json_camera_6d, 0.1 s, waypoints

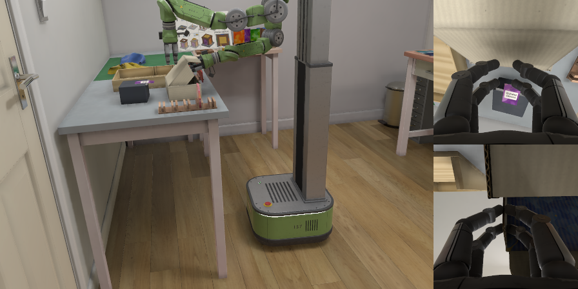R -164 -393 1927, -95 30 -6, 17 37 -91, 0, tips 18 -10 145, 18 5 145, -18 6 144, -18 -8 146. L -213 -398 1781, 0 84 54, 18 53 -83, 20, tips 18 18 147, 18 -18 147, -18 -18 147, -18 18 146. Base. Camera 1357, -6 -92 -38
{"right": {"position": [-0.164, -0.393, 1.927], "rotation": [0.249, 0.881, 0.403, 0.170, 0.370, -0.913], "gripper": 0.000, "thumb": [0.018, -0.010, 0.145], "index": [0.018, 0.005, 0.145], "middle": [-0.018, 0.006, 0.144], "ring": [-0.018, -0.008, 0.146]}, "left": {"position": [-0.213, -0.398, 1.781], "rotation": [0.983, -0.102, 0.153, 0.184, 0.528, -0.829], "gripper": 0.020, "thumb": [0.018, 0.018, 0.147], "index": [0.018, -0.018, 0.147], "middle": [-0.018, -0.018, 0.147], "ring": [-0.018, 0.018, 0.146]}, "base": [0.000, 0.000, 0.000]}

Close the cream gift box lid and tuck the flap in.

{"right": {"position": [-0.165, -0.393, 1.927], "rotation": [0.245, 0.879, 0.408, 0.172, 0.375, -0.911], "gripper": 0.000, "thumb": [0.018, -0.002, 0.141], "index": [0.018, -0.012, 0.137], "middle": [-0.018, -0.007, 0.138], "ring": [-0.018, 0.011, 0.136]}, "left": {"position": [-0.211, -0.387, 1.818], "rotation": [0.982, -0.118, 0.149, 0.190, 0.561, -0.806], "gripper": 0.020, "thumb": [0.018, 0.018, 0.146], "index": [0.018, -0.018, 0.146], "middle": [-0.018, -0.019, 0.146], "ring": [-0.018, 0.018, 0.147]}, "base": [0.000, 0.000, 0.000]}
